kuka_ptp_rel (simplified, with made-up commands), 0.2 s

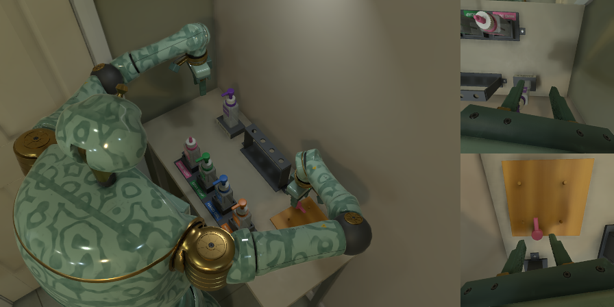R joints 87 50 -108 94 -120 78 -50, 476 -289 887, 1 0 -100, -97 26 -1, 44. L joints 84 20 -66 61 117 -128 -132, 595 172 1052, 0 -1 -100, 57 82 0, 48. Torso joints 375. Base. Camera -161 -427 2025, 48 31 -82, 53 -85 -1

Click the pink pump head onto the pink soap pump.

R: PTP_REL {A1 -2.61, A2 -1.32, A3 0.13, A4 -2.30, A5 -0.37, A6 -2.24, A7 0.96}
L: PTP_REL {A1 0.00, A2 -0.05, A3 0.01, A4 -0.11, A5 -0.04, A6 0.02, A7 -0.08}
